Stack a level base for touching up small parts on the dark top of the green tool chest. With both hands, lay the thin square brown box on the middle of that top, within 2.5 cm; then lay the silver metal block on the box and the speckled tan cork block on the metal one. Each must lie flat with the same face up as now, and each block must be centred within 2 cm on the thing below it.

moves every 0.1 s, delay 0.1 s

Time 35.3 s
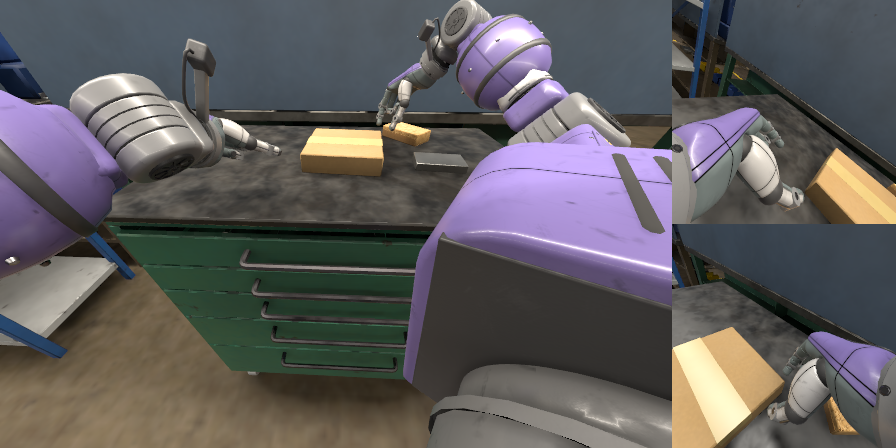C540 R534540405468592479463508593035t515513624i515582625m506544574r490540566e580526330 L465536352554551567578499437044t515494624i515413625m506456574r490460566e422520241

R509483490t500485500i500513500 L473488467496496502500
R510486489i500508500 L476489471497496502500
R509490490 L481492477497497502500
R505495494 L489496487
R502498498
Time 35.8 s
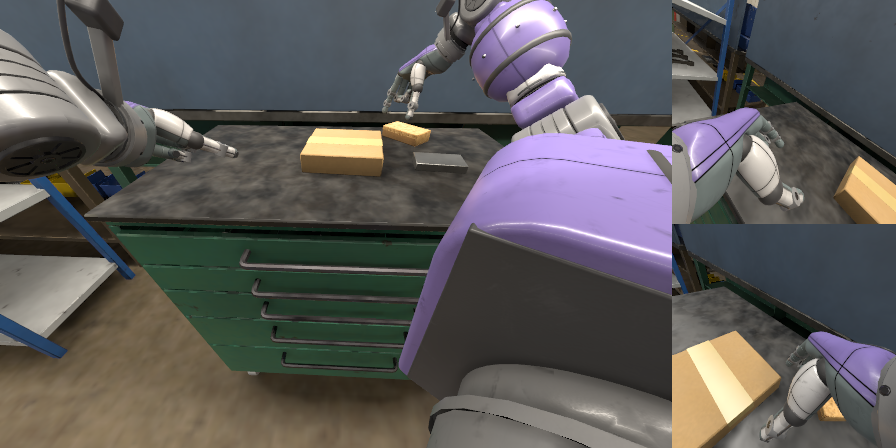C540 R539532401467592479464508593061t515495624i515599626m506544574r490540566e580527329 L452531338548556567582498443044t515494624i515413625m506456574r490460566e412515227

hold
hold
hold
R499499500
R497497500501500499500
R495494500502500499500
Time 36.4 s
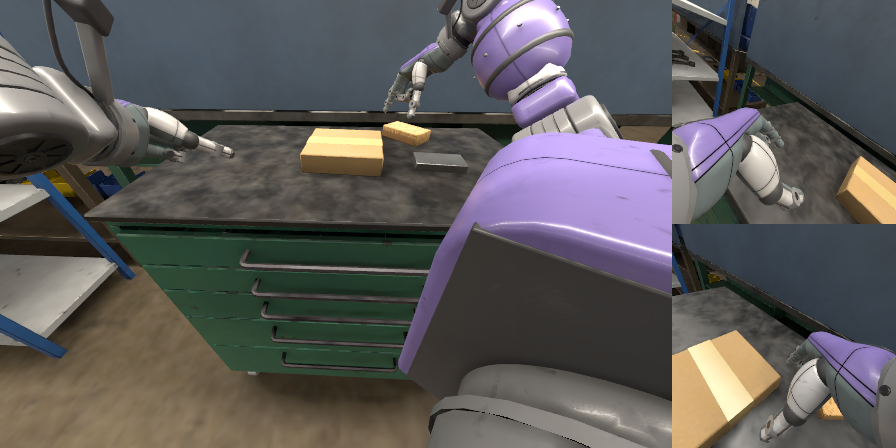C540 R539532400468592479463508593061t515495624i515599626m506544574r490540566e580527329 L452531337548557567582498443044t515494624i515413625m506456574r490460566e412514226

R492490500503500498500
R490486499504500498500
R489483498505500497500
R489480498506501497500e500487498
R490479497507501496500e503484496 Le502496500
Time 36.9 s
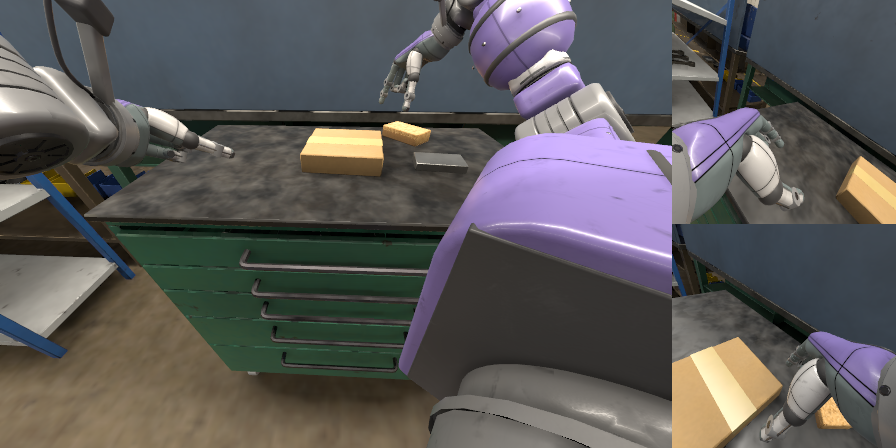C540 R535527400471594485464504593061t515495624i515599626m506544574r490540566e580523329 L452531337548557567582498443044t515494624i515413625m506456574r490460566e412514226

R492478496508502496500e505482494
R495478495508503496500e506482493
R498479494508504496500e509482489
R502481494508504497500e510483489
R508483493507506497500e513484485
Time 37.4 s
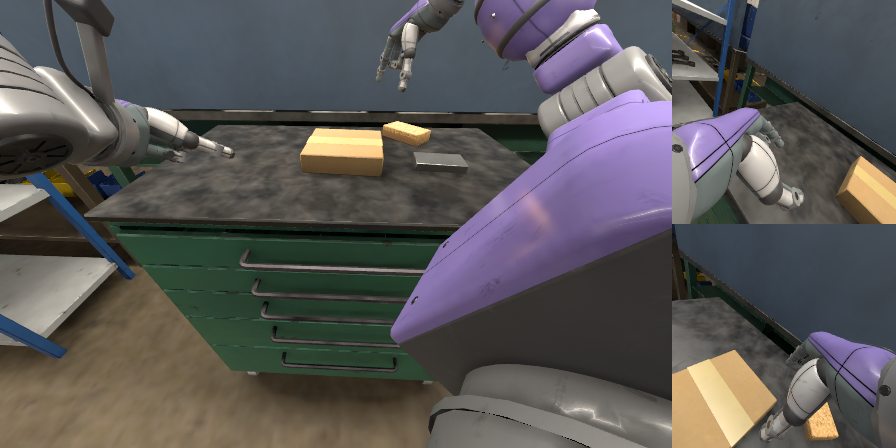C540 R531516399478598499468494594061t515495624i515599626m506544574r490540566e583514326 L452531337548557567582498443044t515494624i515413625m506456574r490460566e412513226

R513487493506507498500e515487483
R519492492505508499500e518490480
R524497492504508500500e521492476
R528503492503509501500e522495474
R531510491502510502500
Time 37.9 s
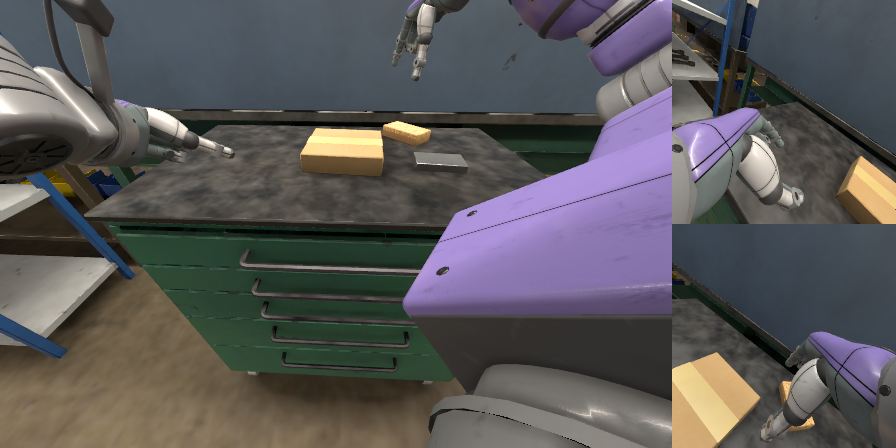C540 R539510395482598512479485597061t515495624i515599626m506544574r490540566e591508316 L452531337548557567582498443044t515494624i515413625m506456574r490460566e412513226

R532517490500510503500
R533522490498510505500
R531526490497509506500e520514475
R529531489496508507500e519519476
R525534488496507508500e517521478
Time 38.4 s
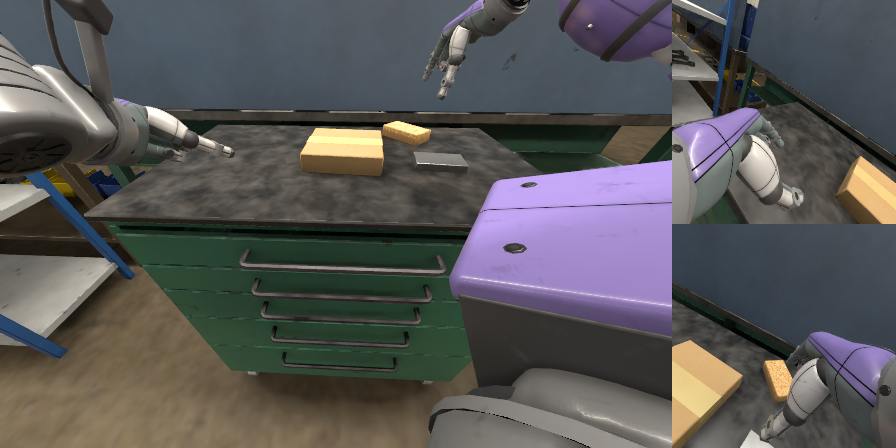C540 R555518391477596515497484599061t515495624i515599626m506544574r490540566e602511302 L452530337548557567582498443044t515494624i515413625m506456574r490460566e412513226

R520535488495507509500e514521480
R515535488495506509500e511522483
R512535489494505509500e509520484
R508531490495504508500e507519486
R504527490496503507500e505516489
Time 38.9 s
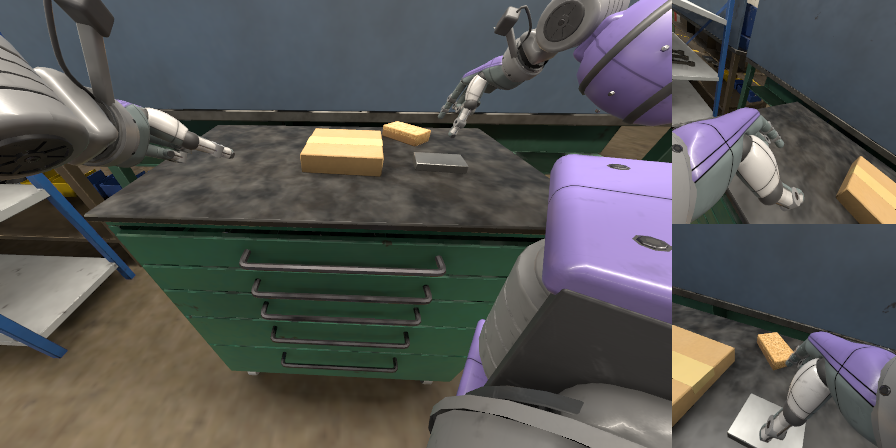C540 R565538384462592510512494599061t515495624i515599626m506544574r490540566e610524290 L452531337548557567582498443044t515494624i515413625m506456574r490460566e412513226

R501522492497502506500e504516491
R501517494497502505500e502512495
R500512496498501503500
R500506498499500502500
R500502499499500501500
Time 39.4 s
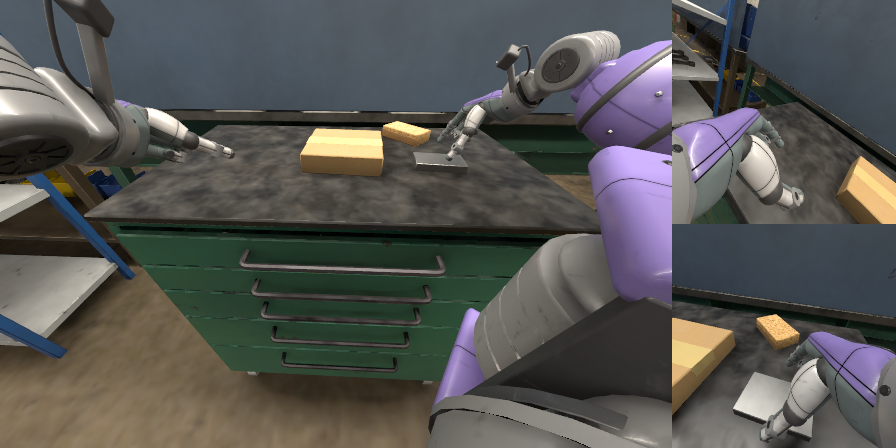C540 R565547380454589508515499599061t515495624i515599626m506544574r490540566e612529287 L452531337548557567582498443044t515494624i515413625m506456574r490460566e412513226

hold
hold
hold
R500501500
R500504500
R500506500500501500500
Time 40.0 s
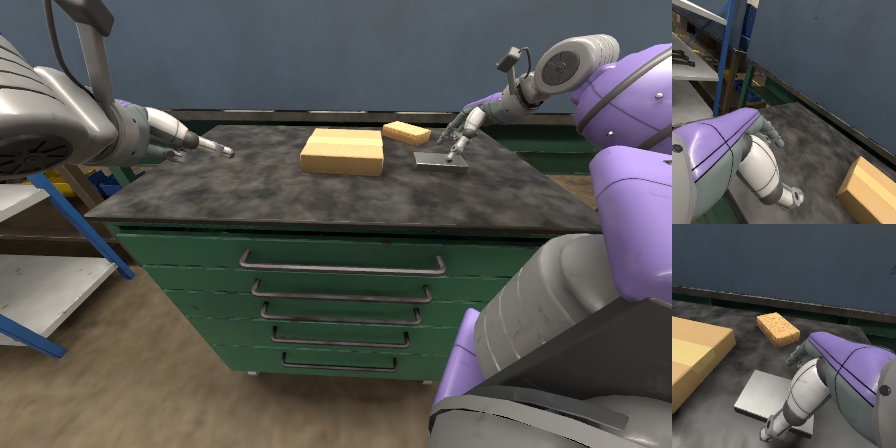C540 R565548380453588507515500599061t515495624i515599626m506544574r490540566e612530287 L452531337548557567582498443044t515494624i515413625m506456574r490460566e412513226

R500506501
R500506500
R500506500
R500506500
R500506500
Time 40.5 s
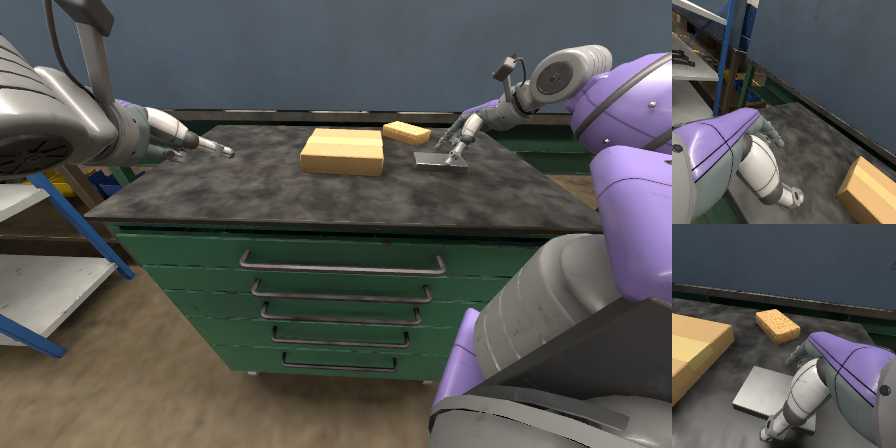C540 R565551380453588507516500599061t515495624i515599626m506544574r490540566e612530286 L452531337548557567582498443044t515494624i515413625m506456574r490460566e412513226

R500506500
R500506500
R500506500
R500506500
R500506500
